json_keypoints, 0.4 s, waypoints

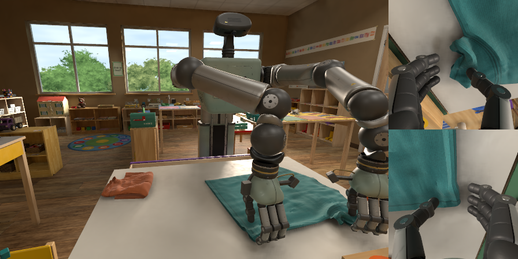R 662 -120 814, 0 -1 -100, 99 11 0, 51, tips 0 -35 145, 23 34 146, 0 33 147, -23 34 146. L 685 162 813, -1 0 -100, -90 44 1, 47, tips 0 33 145, 23 -32 147, 0 -32 147, -23 -32 147. Base. Camera 1040 -358 1167, -96 18 -23, 18 98 0
{"right": {"points": [662.4, -118.6, 934.0, 627.2, -123.8, 814.1, 697.5, -115.9, 814.0], "thumb": [0.0, -35.0, 144.6], "index": [23.0, 33.8, 146.5], "middle": [0.0, 33.4, 146.7], "ring": [-23.0, 33.8, 146.3]}, "left": {"points": [686.7, 161.5, 933.2, 654.9, 176.2, 813.6, 715.5, 146.8, 812.9], "thumb": [0.0, 33.0, 145.2], "index": [23.0, -32.3, 146.8], "middle": [0.0, -32.1, 146.9], "ring": [-23.0, -31.9, 146.9]}, "base": [0.0, 0.0, 0.000]}

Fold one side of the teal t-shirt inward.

{"right": {"points": [662.2, -117.3, 933.3, 626.8, -123.0, 813.4, 697.2, -113.9, 813.2], "thumb": [0.0, -35.0, 144.7], "index": [23.0, 34.1, 146.5], "middle": [0.0, 32.9, 146.6], "ring": [-23.0, 34.1, 146.3]}, "left": {"points": [692.4, 161.7, 937.1, 658.8, 176.6, 817.3, 723.9, 146.7, 816.8], "thumb": [0.0, 35.6, 145.2], "index": [23.0, -34.3, 146.8], "middle": [0.0, -34.0, 146.9], "ring": [-23.0, -33.8, 146.8]}, "base": [0.1, 0.0, 0.000]}
